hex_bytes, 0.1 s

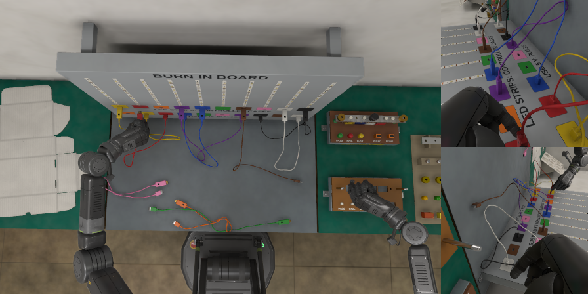R 485 1112 18, 1 59 81, -100 0 1, 16, tips 15 25 124, 15 69 125, 6 43 74, -10 40 66, -21 39 59. L -267 1090 224, -2 58 81, -100 -2 -1, 5, tips 17 -32 124, 16 -60 125, 7 -45 62, -10 -44 55, -22 -42 51. Base. Camera 1275, 1 99 13, 100 -1 0

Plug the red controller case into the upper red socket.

800800800800800800D4A800800800800800800800800800800800800800800800800800800800800800FFF800800800800800800800800800800800800800800800800800800
